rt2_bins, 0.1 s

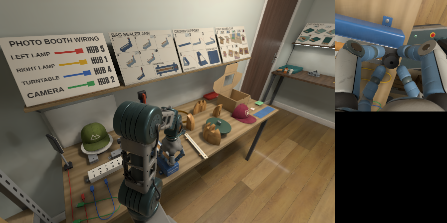R 291 -320 107, 0 0 -100, -65 76 0, 38, tips 0 -28 158, 29 0 157, 0 28 158, -28 0 157. Base. Head -52 33. Camera -5 93 750, 51 -66 -55, -79 -61 0

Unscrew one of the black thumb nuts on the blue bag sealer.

0 128 128 128 128 128 128 206 128 132 128 124 128 128 128 123 128 132 128 129 128 128 128 128 128
